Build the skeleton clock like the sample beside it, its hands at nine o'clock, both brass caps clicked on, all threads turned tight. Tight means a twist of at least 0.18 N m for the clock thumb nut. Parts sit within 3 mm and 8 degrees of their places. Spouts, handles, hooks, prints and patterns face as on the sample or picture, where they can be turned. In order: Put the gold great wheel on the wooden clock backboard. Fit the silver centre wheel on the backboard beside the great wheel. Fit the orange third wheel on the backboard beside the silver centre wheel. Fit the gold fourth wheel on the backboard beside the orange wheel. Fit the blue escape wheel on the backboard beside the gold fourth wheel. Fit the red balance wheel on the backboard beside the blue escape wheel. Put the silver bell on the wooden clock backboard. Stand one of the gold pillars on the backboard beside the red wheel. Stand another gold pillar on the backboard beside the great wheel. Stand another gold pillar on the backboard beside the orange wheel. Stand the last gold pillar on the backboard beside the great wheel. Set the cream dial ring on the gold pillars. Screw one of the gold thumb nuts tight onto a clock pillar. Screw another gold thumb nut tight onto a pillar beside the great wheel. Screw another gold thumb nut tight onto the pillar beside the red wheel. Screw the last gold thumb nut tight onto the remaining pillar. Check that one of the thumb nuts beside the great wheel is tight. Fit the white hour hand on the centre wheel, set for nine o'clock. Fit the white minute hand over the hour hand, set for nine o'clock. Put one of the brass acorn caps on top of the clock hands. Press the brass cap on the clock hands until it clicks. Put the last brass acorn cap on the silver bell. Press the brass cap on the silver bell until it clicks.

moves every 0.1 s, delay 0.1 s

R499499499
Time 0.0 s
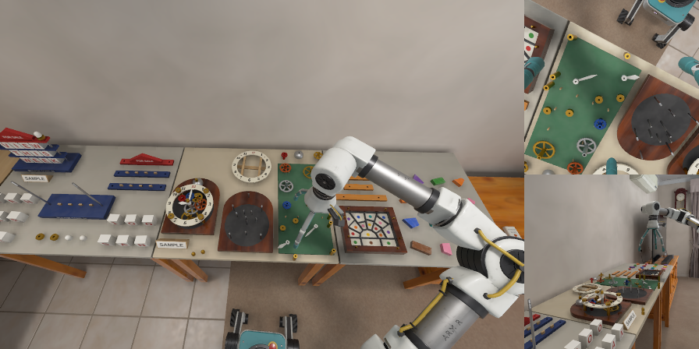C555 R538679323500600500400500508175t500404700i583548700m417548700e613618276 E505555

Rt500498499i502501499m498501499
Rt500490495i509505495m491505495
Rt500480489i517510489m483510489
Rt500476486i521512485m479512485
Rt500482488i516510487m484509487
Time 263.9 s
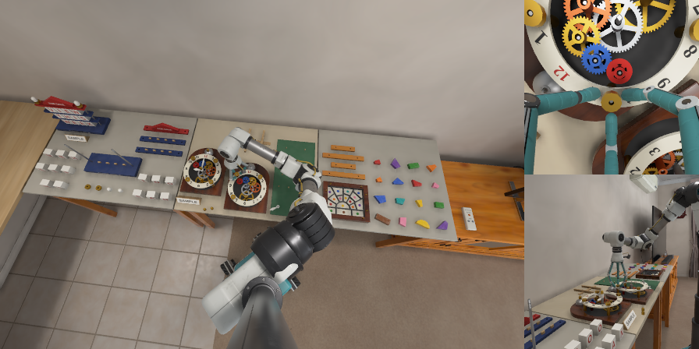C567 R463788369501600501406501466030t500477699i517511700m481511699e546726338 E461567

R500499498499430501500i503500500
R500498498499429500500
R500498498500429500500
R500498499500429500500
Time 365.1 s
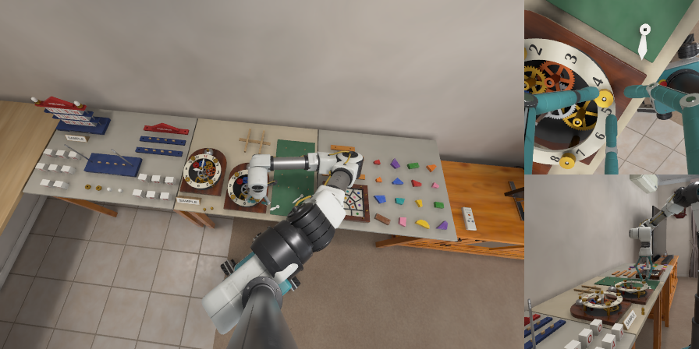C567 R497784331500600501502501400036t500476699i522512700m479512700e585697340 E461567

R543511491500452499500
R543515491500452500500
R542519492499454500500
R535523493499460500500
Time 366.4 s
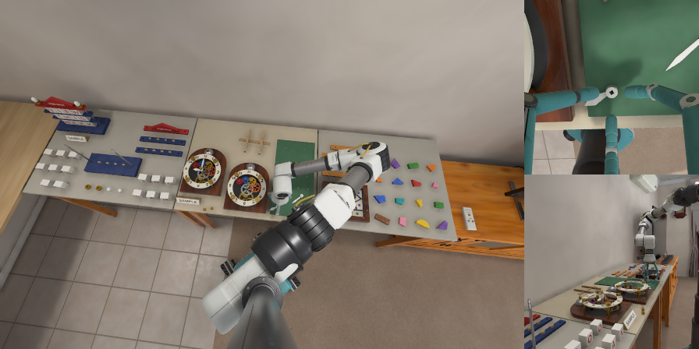C567 R519800327500600500579500438032t500477699i519511699m481511699e595682338 E461567

R500519500t500504500i494497499m505497499
Rt500511498i486492496m513493496
R499504499t500499500i499500500m500500501
Rt500497501i506503502m494503502
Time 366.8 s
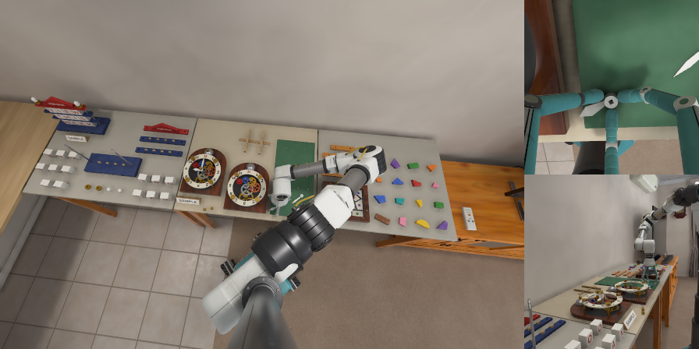C567 R519805328500600500579500438014t500484698i510506697m489506697e595686337 E461567

Rt500494502i510506503m491505503
R500499499i505503501m495503501
hold
R499499499t500501500
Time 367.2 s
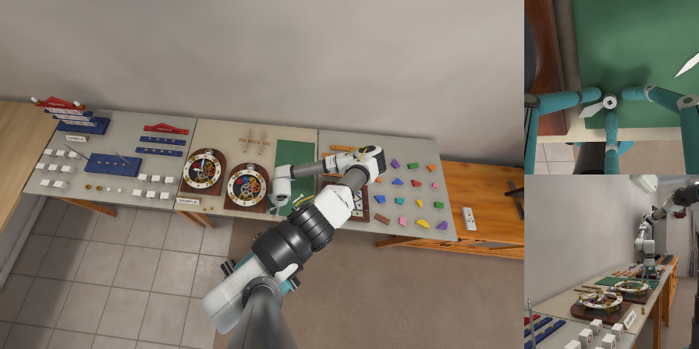C567 R519805328500600500579500438031t500478700i519511699m481510700e595686337 E461567

R498499499
R497499499
hold
hold
hold
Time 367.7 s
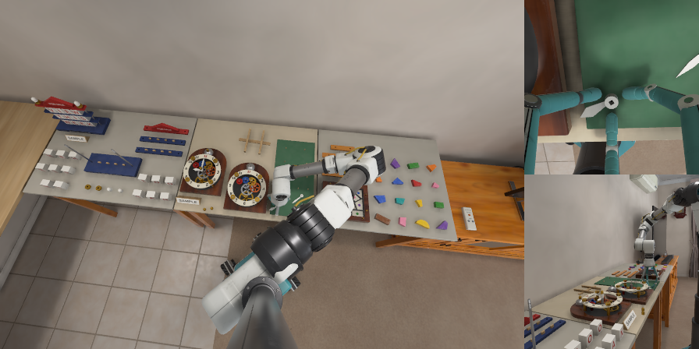C567 R519805328500600500579500438031t500479700i519511699m481511700e594686337 E461567

Rt500503500i498499500m502498500
Rt500505500i496498500m504497500
Rt500505500m505497500
Rt500505500i496498500m505497500
Rt500505500i496497500m505498500
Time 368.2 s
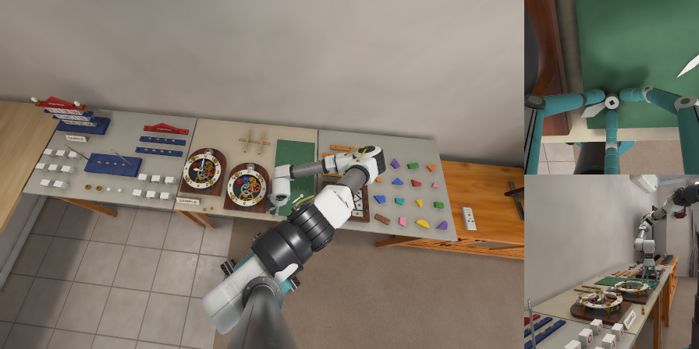C567 R519805328500600500579500438021t500484700i515509699m485508700e594686337 E461567

Rt500505500i496497500m505497500
Rt500505500i496497500m505497500
Rt500502499i498499499m502499499
R500500499t500505498i493496497m507496497
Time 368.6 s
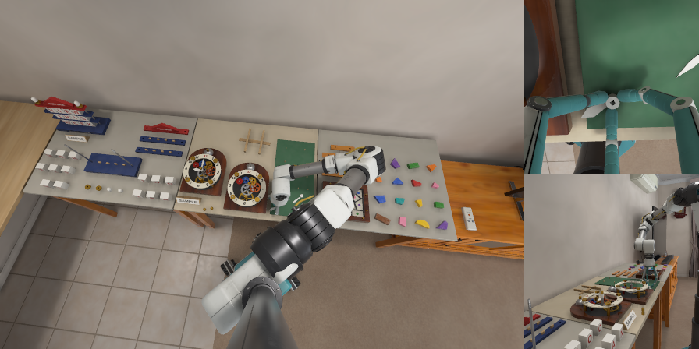C567 R519805328500600500579500438014t500488700i513507700m488507700e594686337 E461567

Rt500506498i492496497m508496497
Rm507496497
Rt500505498
hold
